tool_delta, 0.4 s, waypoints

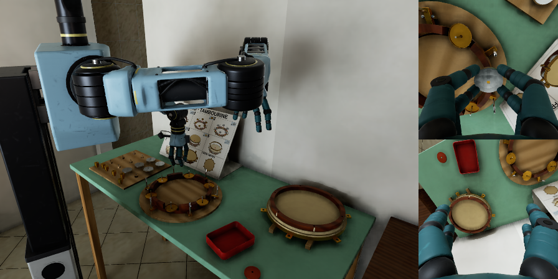R 134 287 850, 0 100 0, -46 0 89, 112, tips 19 -66 131, 19 66 131, -19 66 131, -19 -66 131. L -132 551 1089, -1 100 -1, 24 1 97, 24, tips 19 20 131, 19 -20 131, -19 -21 131, -19 22 131. Base. Camera 651, 0 38 92, 100 0 0

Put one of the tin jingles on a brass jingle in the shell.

R499499500500500500500 L458505533499499497485t499490497i500517494m500517494r500484495 B500500500
